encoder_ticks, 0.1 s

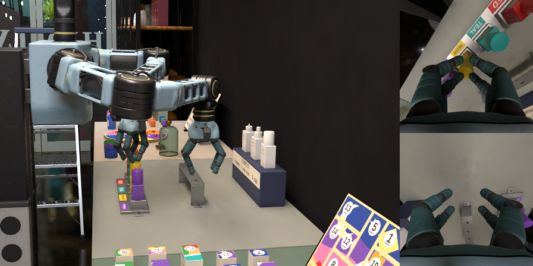R joints 76 63 -81 117 -97 89 58, 424 -238 148, 1 1 -100, -100 7 0, 48, tips 18 -32 131, 19 32 131, -19 31 131, -19 -31 131. L joints 90 9 -100 123 -92 82 155, 240 -28 135, -4 4 -100, 75 66 0, 9, tips 19 13 131, 19 -13 131, -19 -12 132, -19 12 132. Torso joints 799. Base. Camera 141 -1652 523, 19 96 -19, 98 -19 2
2909,2761,1129,3376,940,3062,2703,48,18,-32,131,19,32,131,-19,31,131,-19,-31,131,3077,2146,907,3443,1000,2985,3814,9,19,13,131,19,-13,131,-19,-12,132,-19,12,132,799,0,0,2048

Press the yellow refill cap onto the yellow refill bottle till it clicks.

2909,2760,1129,3375,940,3063,2703,48,18,-32,131,19,32,131,-19,32,131,-19,-32,131,3077,2147,907,3443,1000,2985,3812,9,19,13,131,19,-13,131,-19,-21,134,-19,21,135,799,0,0,2048
